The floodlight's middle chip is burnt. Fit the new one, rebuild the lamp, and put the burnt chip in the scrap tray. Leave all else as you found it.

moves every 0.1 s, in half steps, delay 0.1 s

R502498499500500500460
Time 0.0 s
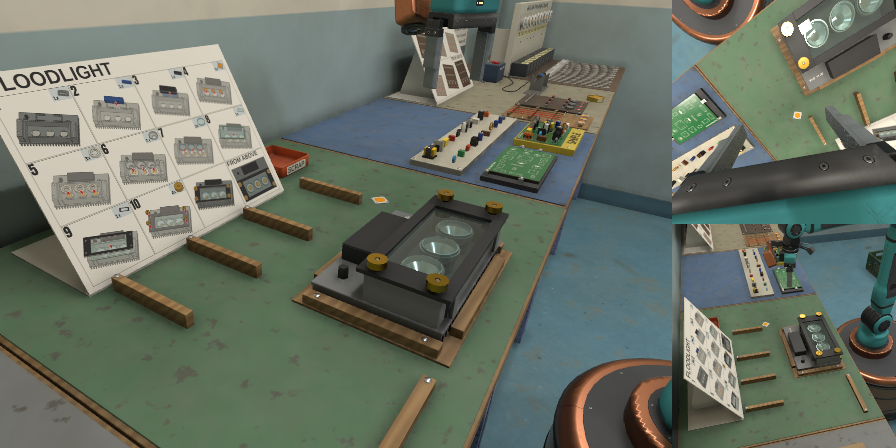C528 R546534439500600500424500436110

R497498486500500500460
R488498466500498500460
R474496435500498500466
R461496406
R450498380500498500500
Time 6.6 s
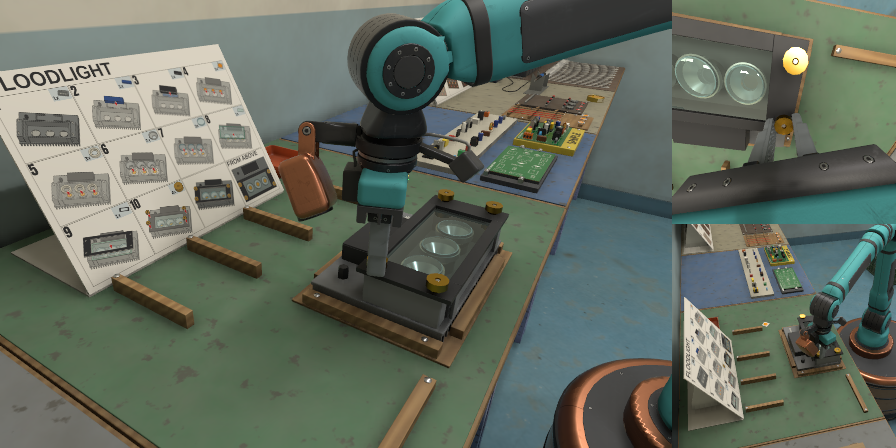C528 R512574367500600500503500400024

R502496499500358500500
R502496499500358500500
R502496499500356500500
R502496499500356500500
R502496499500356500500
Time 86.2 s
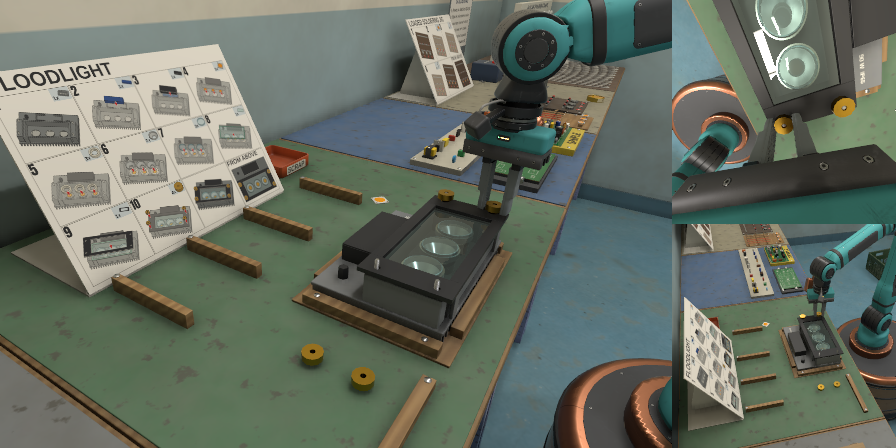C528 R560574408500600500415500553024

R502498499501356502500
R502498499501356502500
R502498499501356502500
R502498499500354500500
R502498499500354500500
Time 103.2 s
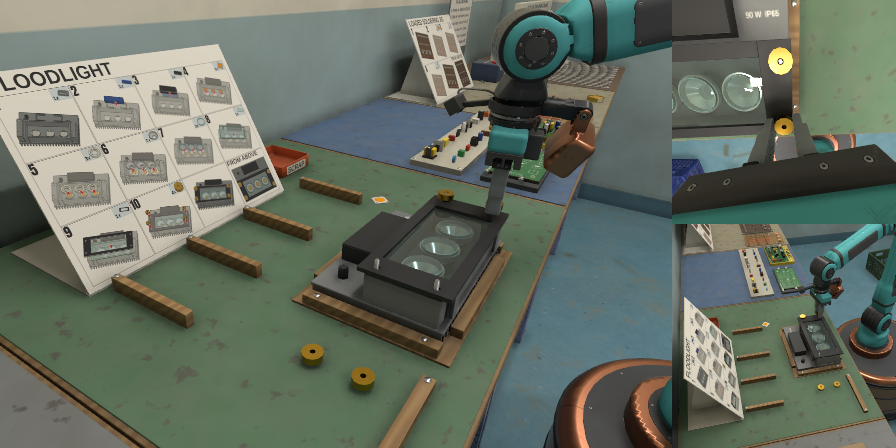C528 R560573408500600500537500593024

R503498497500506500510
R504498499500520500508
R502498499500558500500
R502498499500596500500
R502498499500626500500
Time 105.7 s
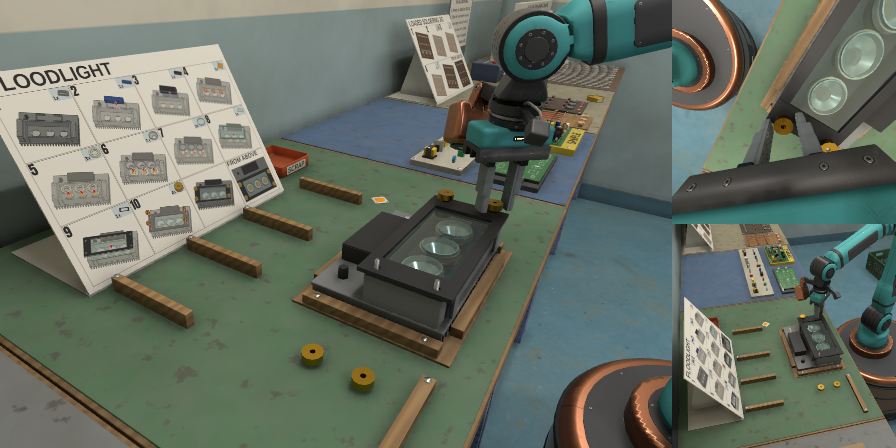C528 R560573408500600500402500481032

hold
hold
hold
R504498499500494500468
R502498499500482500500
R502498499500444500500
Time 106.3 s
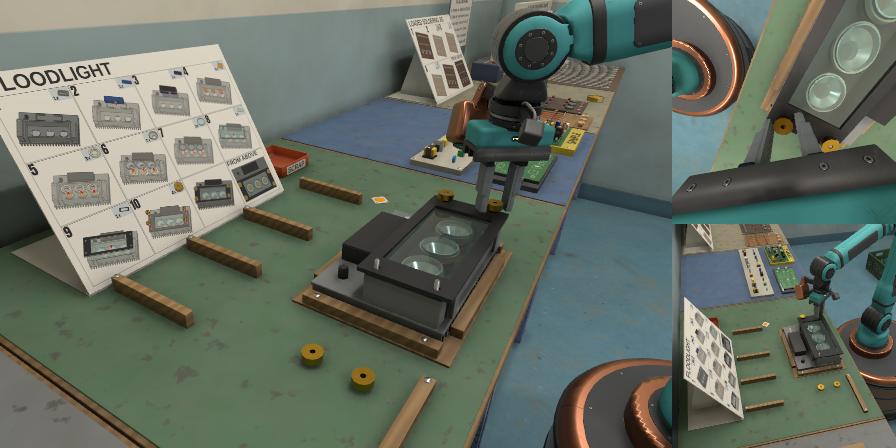C528 R560573408500600500401500484024

R502498499500406500500
R502498499501376502500
R502498499501364502500
R502498499501360502500
R502498499500358500500
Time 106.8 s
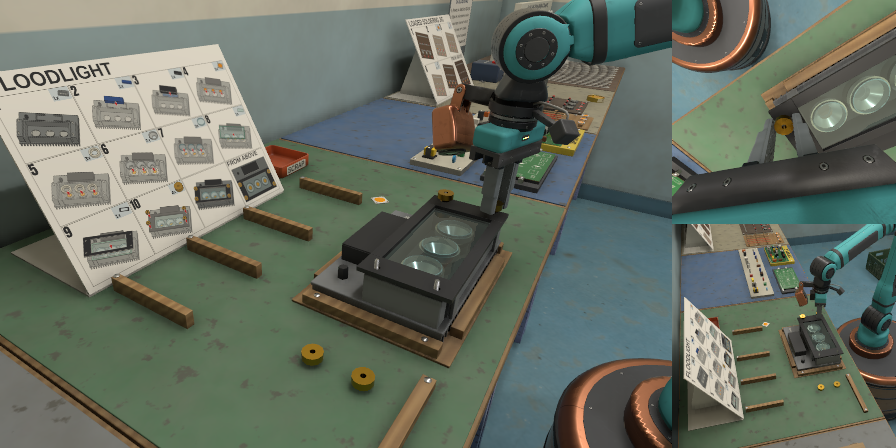C528 R560573408500600500437500422024

R502498499500358500500
R502498499500358500500
R502498499500358500500
R502498499500358500500
R502498499500358500500
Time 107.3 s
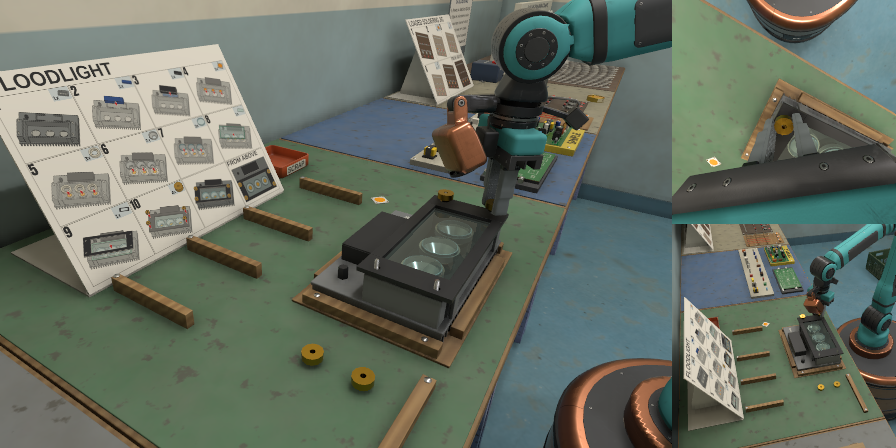C528 R560573408500600500525500403024

R501498497500358500500
R501498497500358500500
R501498497500358500500
R502496499500358500500
R502494499500358500500
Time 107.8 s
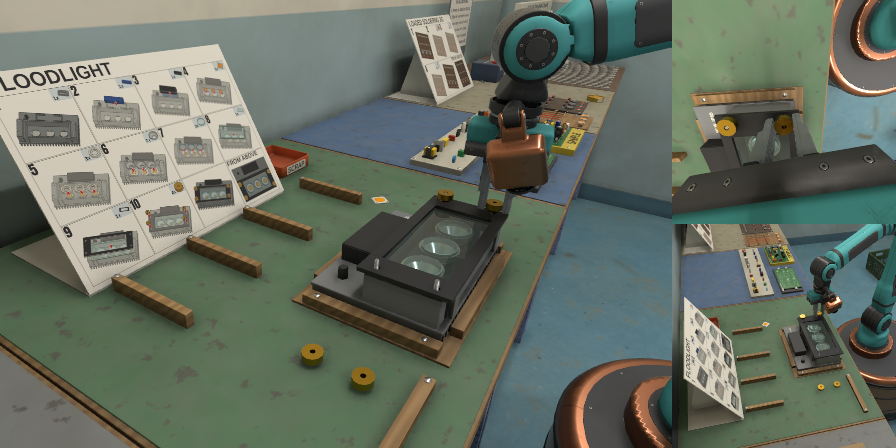C528 R560573408500600500598500481024

R502494499500358500500
R502494499500366500500
R502496499500404500500
R502496499500448500500
R502496499500480500500
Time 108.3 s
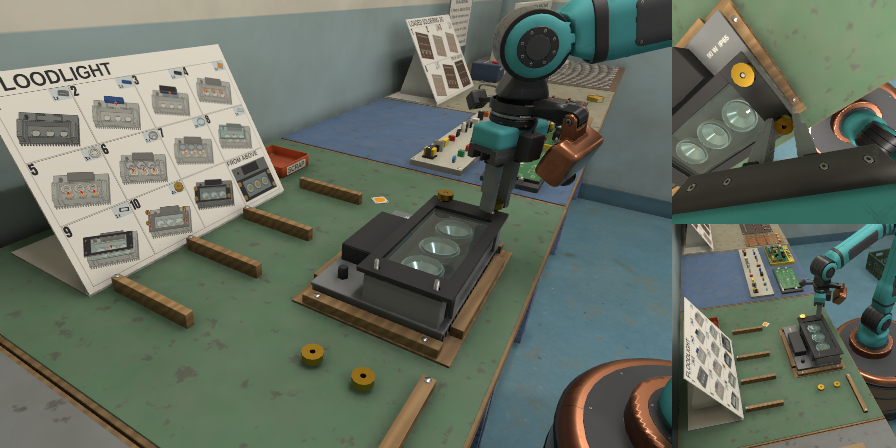C528 R560573408500600500579500562024

hold
hold
hold
R502486499
R502474499500508500500
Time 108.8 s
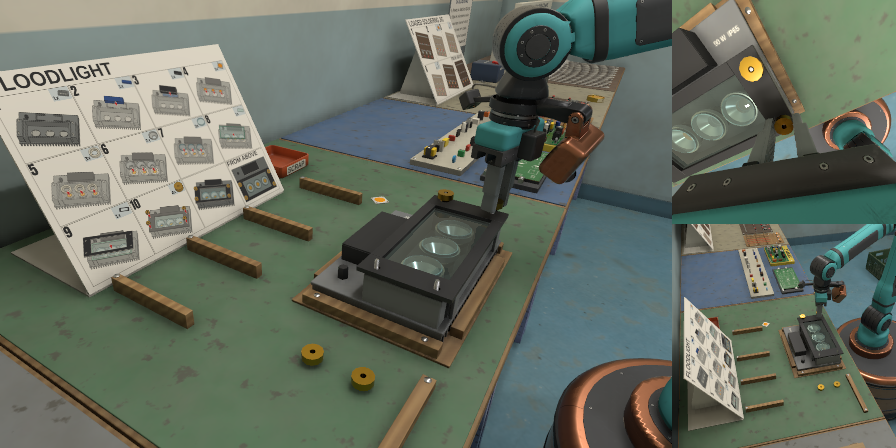C528 R560573408500600500573500568024

R505464507500544500500
R506464517500584500500
R512470532500616500500
R516476550500628500500
R520484567500632500500
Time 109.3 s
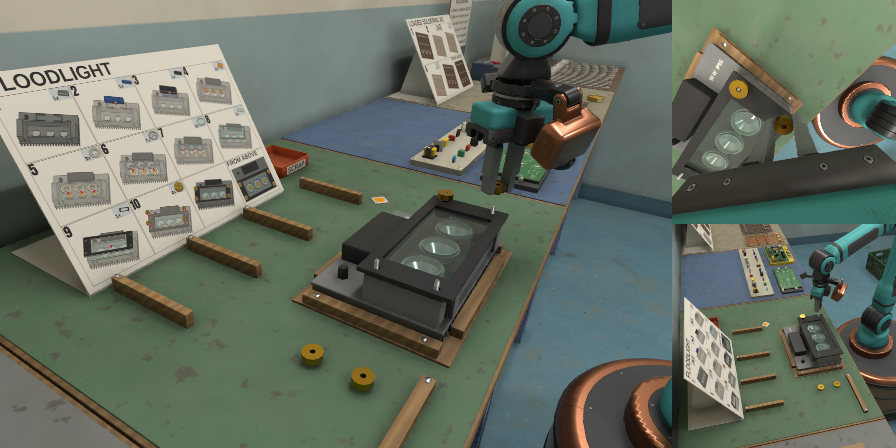C528 R561566412500600500598500518024

R525492580500632500500
R527510586500634500500
R526528584502634499500
R522550571502634499500
R517566553502632499500
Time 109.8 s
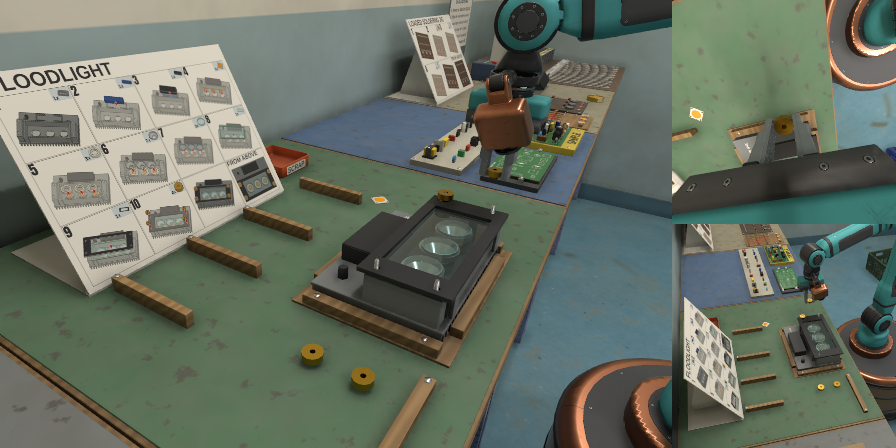C528 R565568428500600499577499436024

R513574536502632499500
R508576523503634501500
R506570511503634501500
R504562505501626502500
R503556501500590500500
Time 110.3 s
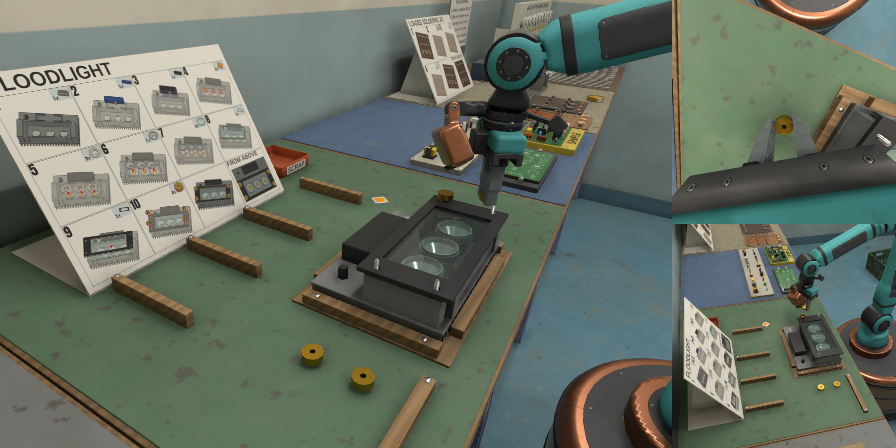C528 R567583434500600500491500400024

R502548499500550500500
R502540499
R502530499
R502518499
hold
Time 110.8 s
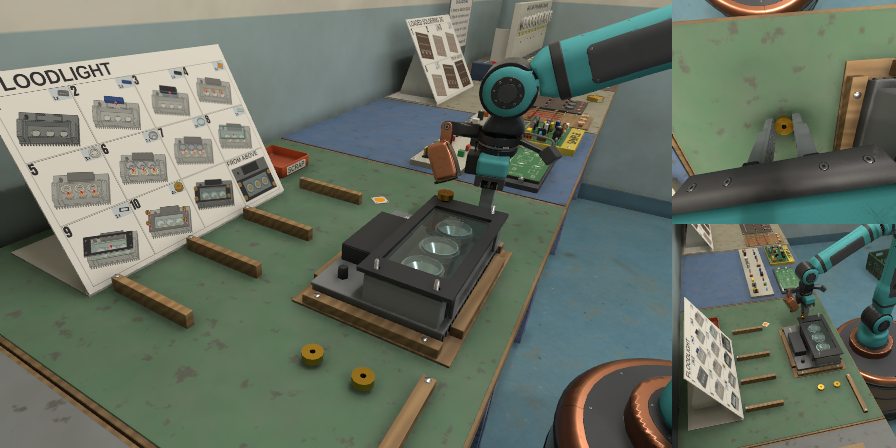C528 R567593435500600500462500408024

hold
hold
R502498499500500500516
hold
hold
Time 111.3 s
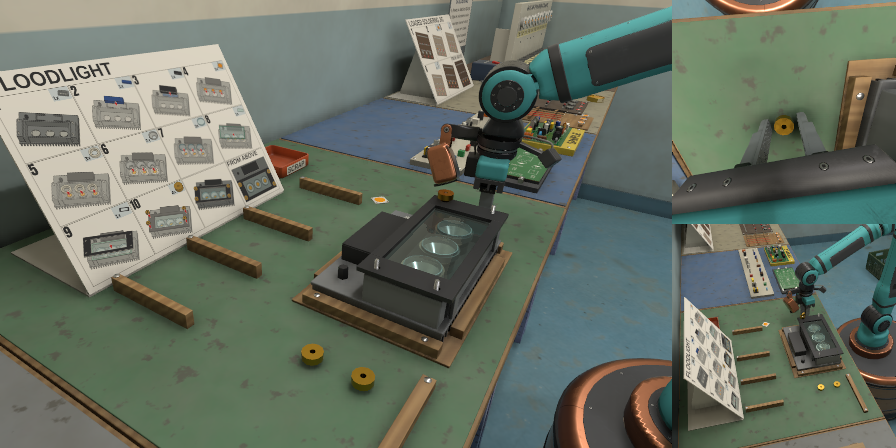C528 R567593435500600500462500408040

hold
R502492499
R502482499
R502464499
R502448499
R499430498500524500500
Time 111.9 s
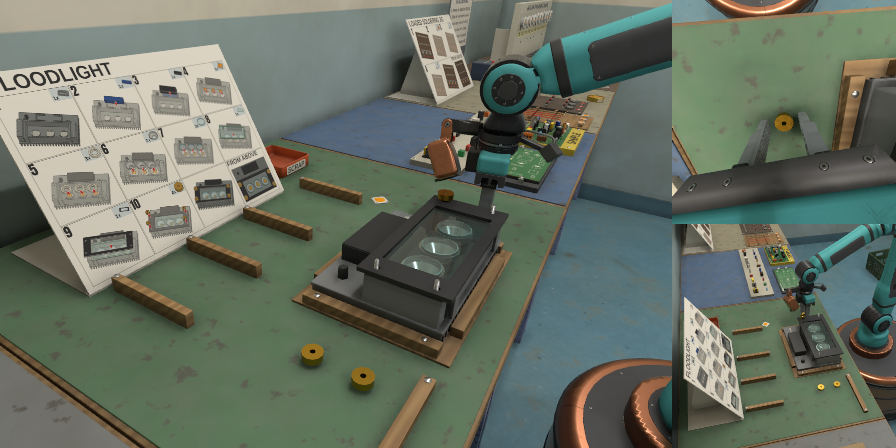C528 R567590435500600500462500408040

R499418498500566500500
R494406494500604500500
R488400490500624500500
R475402479500630500500
R461414469500628500500
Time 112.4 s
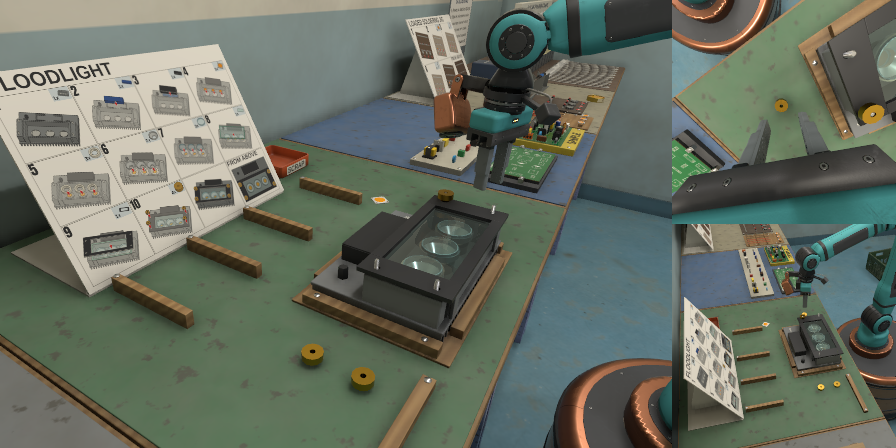C528 R566572434500600500418500443040

R448432462500626500500
R440456458500626500500
R439476456500626500500
R442490457500628500500
R447500460500630500500
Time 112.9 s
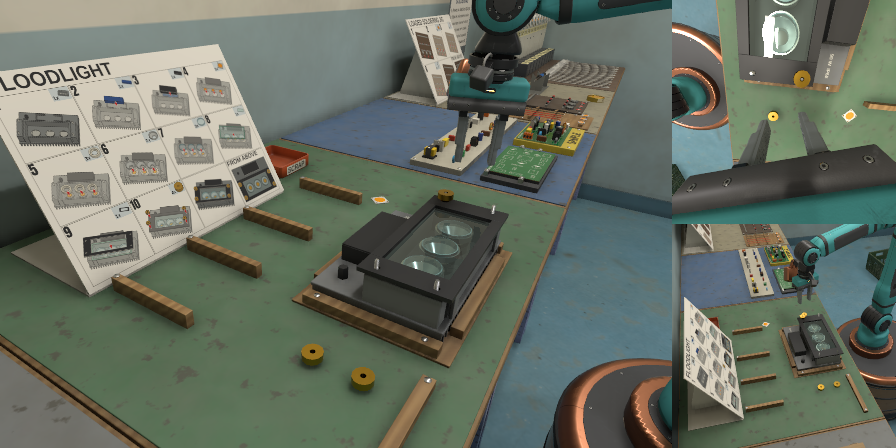C528 R554561426500600500405500531040

R453502464498630501500
R459506470498630501500
R470508477498608501500
R479512482500578500500
R490510489500546500500
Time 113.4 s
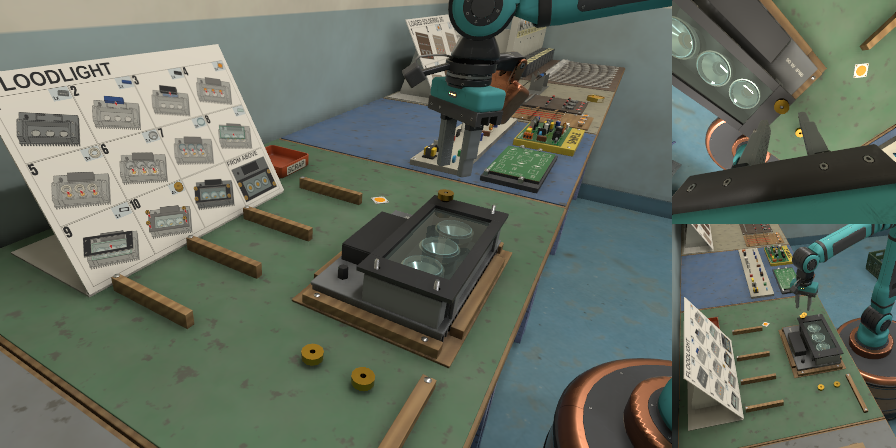C528 R545563419500600500463500593040

hold
hold
R502498499
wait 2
R503512501
R503526501500502500500
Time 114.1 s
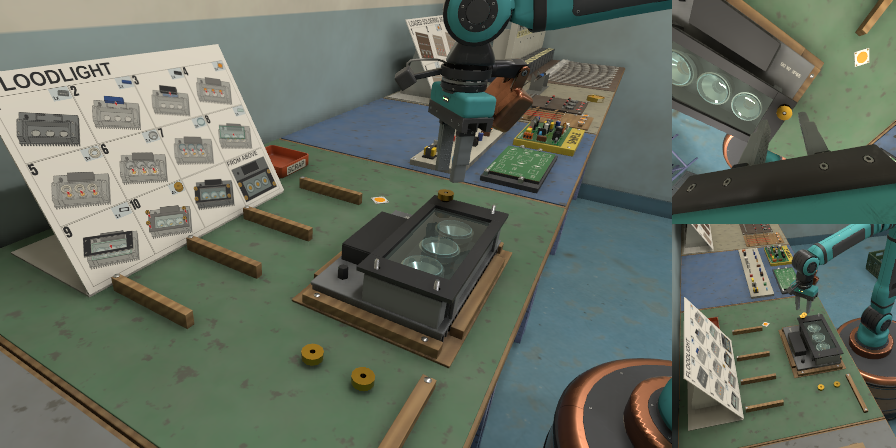C528 R544564418500600500477500597040

R502540499
R502544499
R502540499
R502530499
R502516499
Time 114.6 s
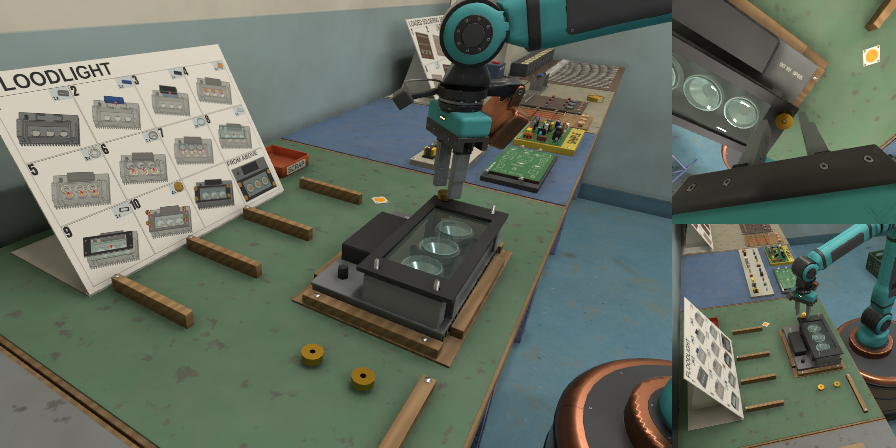C528 R544572418500600500478500598040

hold
hold
hold
R503498501500494500460
R503498501500482500500
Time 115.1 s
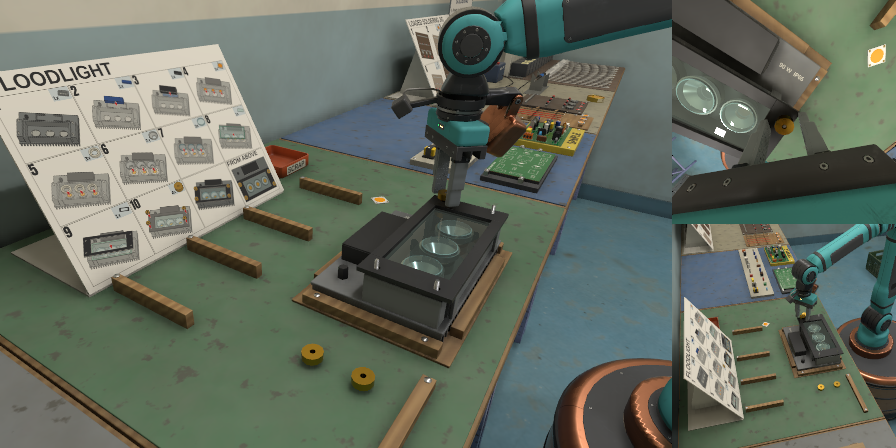C528 R544574418500600500478500597040

R503498501500444500500
R502498499500404500500
R502498499500376500500
R502498499500364500500
R502498499500360500500
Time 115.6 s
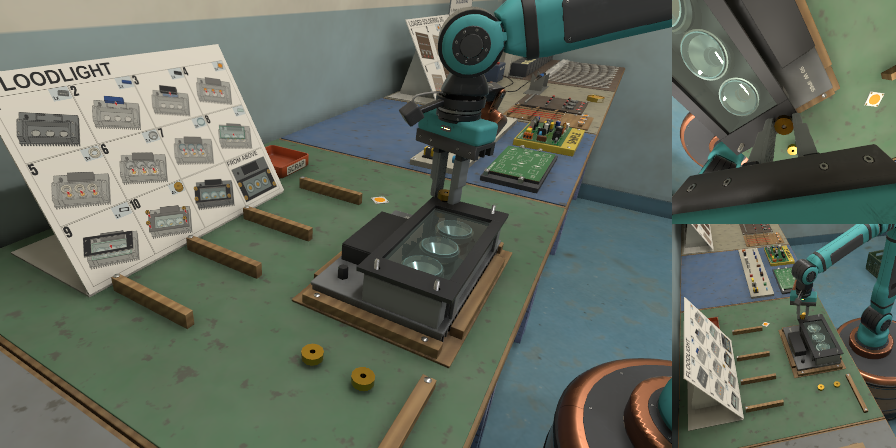C528 R544574418500600500423500564024

R502498499500358500500
R503498501500358500500
R503498501500360500500
R503498501500360500500
R502498499500360500500
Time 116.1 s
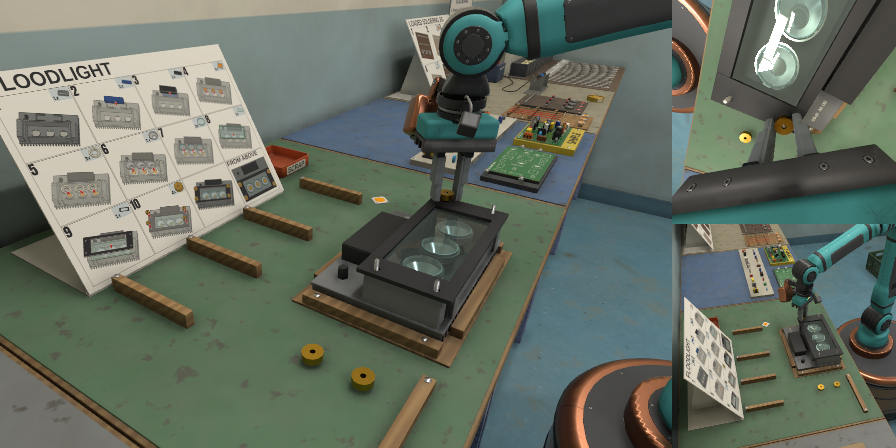C528 R544574418500600500402500478024

R502498499500358500500
R500498500500358500500
R500498500500358500500
R500498500500360500500
R500498500500360500500
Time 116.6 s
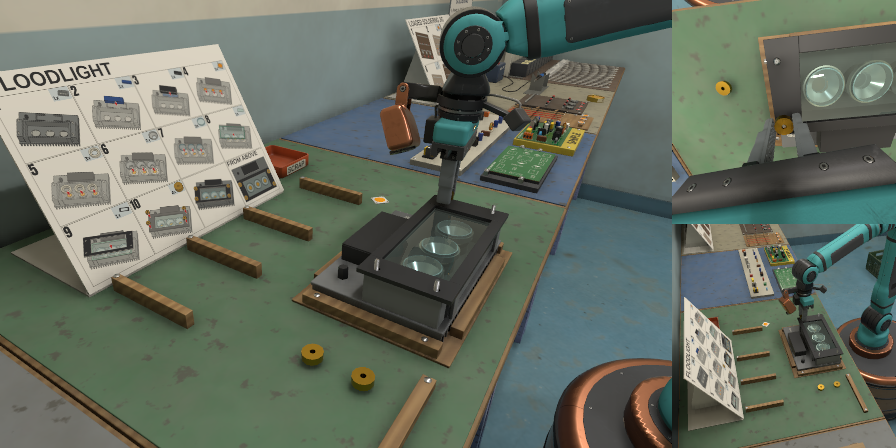C528 R544574418500600500468500405024

R500498500500360500500
R500498500500358500500
R500498500500358500500
R500498500500358500500
R501498497500360500500
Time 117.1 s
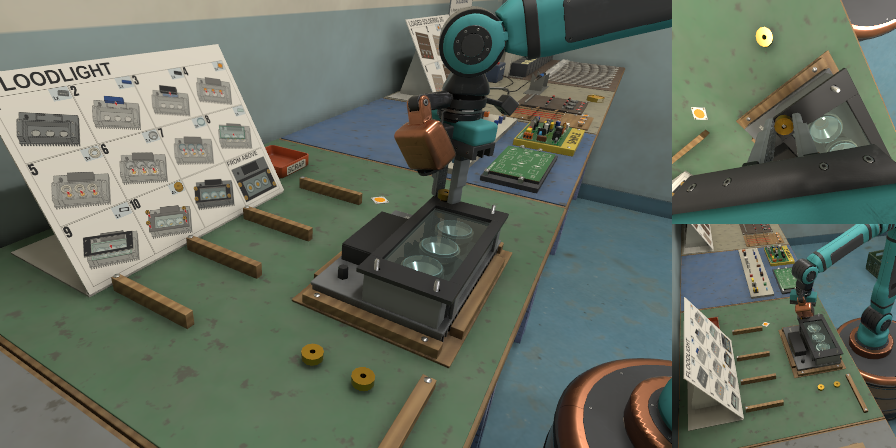C528 R544574418500600500564500423024

R501498497500360500500
R501498497500360500500
R501498497500358500500
R501498497500358500500
R501498497500358500500
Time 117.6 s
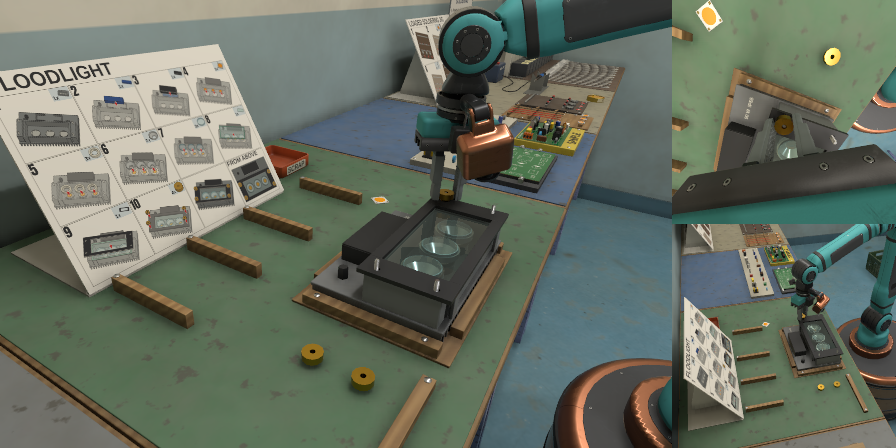C528 R544574418500600500599500514024

R501498497500360500500
R502498499500362500500
R502498499500392500500
R502498499500436500500
hold
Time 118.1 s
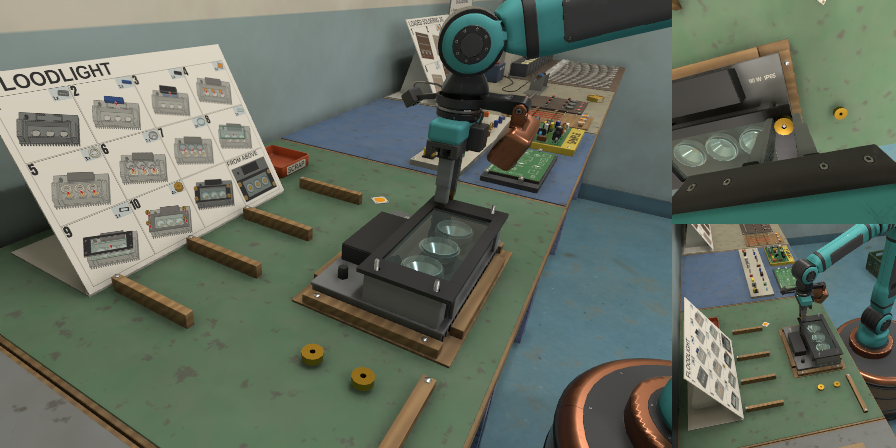C528 R544574418500600500548500587024

R504498499500492500500
hold
hold
R504498499500506500510
R504498499500518500508
R504498499500556500500
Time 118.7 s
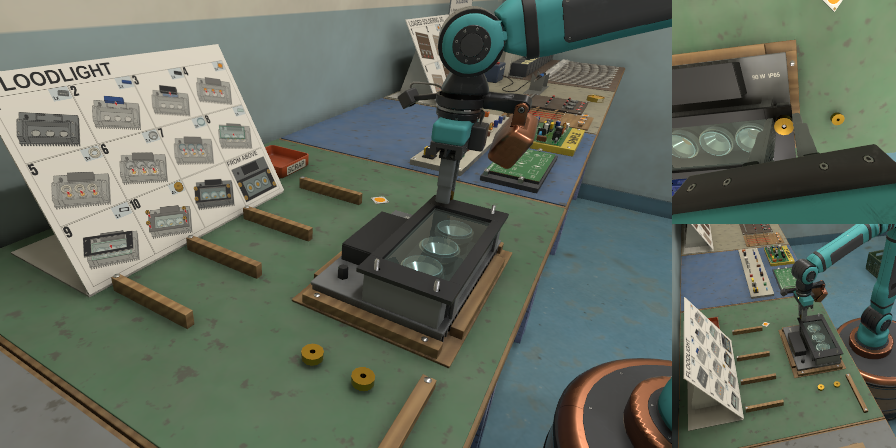C528 R544574418500600500543500590024

R504498499500598500500
R504498499500628500500
R502498499500640500500
R502498499500644500500
R502498499500644500500
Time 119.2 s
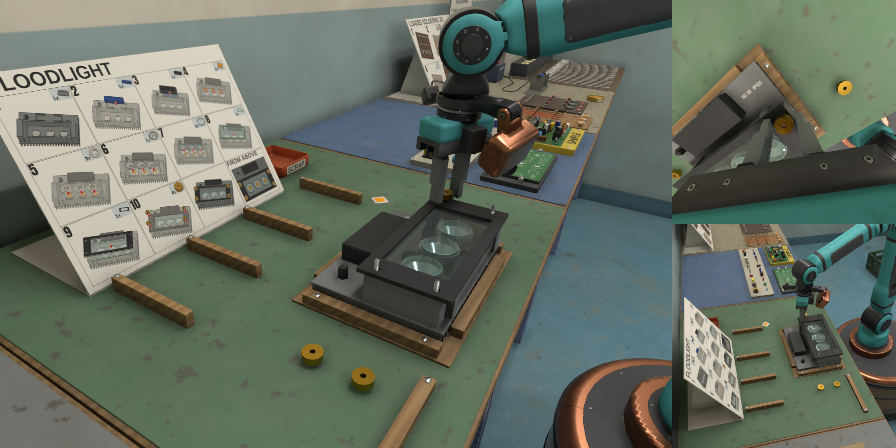C528 R544574418500600500589500545032

R502496499501644502500
R503496501501644502500
R503496501501644502500
R503498501498646501500
R502498499498644501500
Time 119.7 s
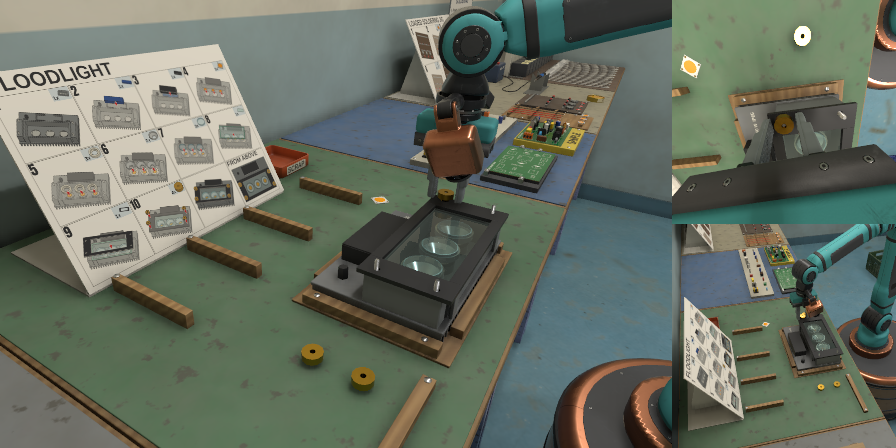C528 R544574418500600500578500437032

R502498499500644500500
R504498499500644500500
R504498499500644500500
R504498499500644500500
R502496499502644499500
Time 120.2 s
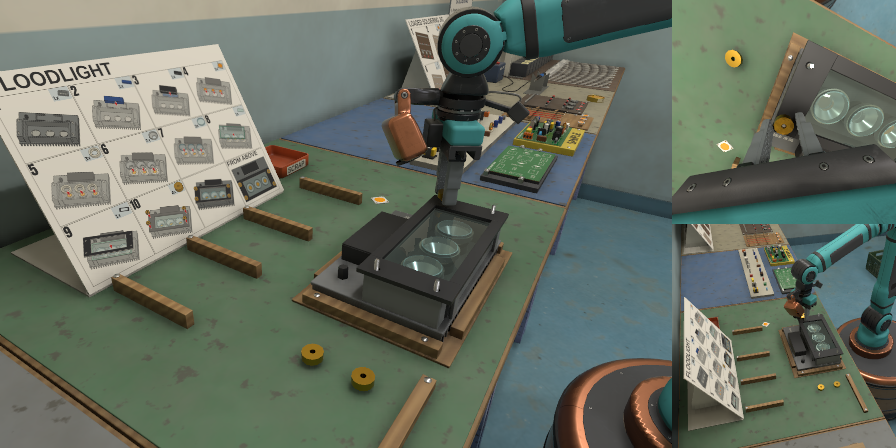C528 R544574418500600499495499400032

R502496499502646499500
R502496499502646499500
R502498499501644502500
R502498499501644502500
R502498499500644500500
